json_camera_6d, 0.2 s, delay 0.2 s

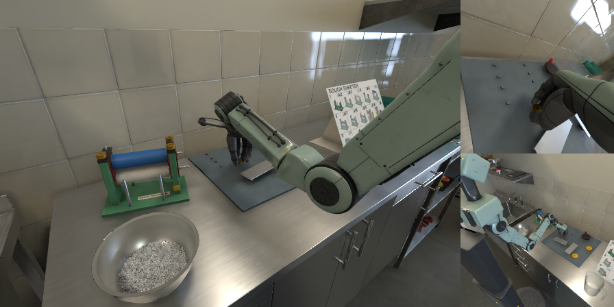R 27 20 844, 1 89 45, 36 -42 83, 15, tips 20 39 148, 28 73 150, 5 75 150, -16 68 146. Base. Camera 448, -2 -89 -45
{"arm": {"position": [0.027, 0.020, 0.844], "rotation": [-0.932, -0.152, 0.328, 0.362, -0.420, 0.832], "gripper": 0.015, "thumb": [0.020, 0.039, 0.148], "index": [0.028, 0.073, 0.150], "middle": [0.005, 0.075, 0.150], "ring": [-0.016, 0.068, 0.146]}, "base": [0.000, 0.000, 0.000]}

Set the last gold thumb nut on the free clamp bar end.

{"arm": {"position": [-0.039, -0.041, 0.815], "rotation": [-0.971, -0.089, 0.220, 0.237, -0.425, 0.874], "gripper": 0.000, "thumb": [0.021, 0.058, 0.141], "index": [0.027, 0.060, 0.146], "middle": [0.006, 0.066, 0.147], "ring": [-0.016, 0.069, 0.146]}, "base": [0.000, 0.000, 0.000]}
